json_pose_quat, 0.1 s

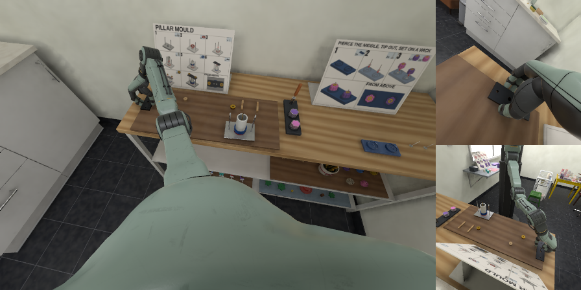R 788 244 28, -2 -7 -100, 31 95 -7, 46, tips 19 23 149, 31 87 150, 8 88 150, -13 49 72. Camera 97 -13 629, 51 -10 -86, -19 -98 0
{"arm": {"position": [0.788, 0.244, 0.028], "rotation": [0.007, -0.160, -0.987, 0.035], "gripper": 0.046, "thumb": [0.019, 0.023, 0.149], "index": [0.031, 0.087, 0.150], "middle": [0.008, 0.088, 0.150], "ring": [-0.013, 0.049, 0.072]}}

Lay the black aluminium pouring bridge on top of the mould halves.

{"arm": {"rotation": [0.007, -0.173, -0.984, 0.035], "gripper": 0.032, "thumb": [0.020, 0.028, 0.148], "index": [0.031, 0.084, 0.149], "middle": [0.008, 0.085, 0.149]}}
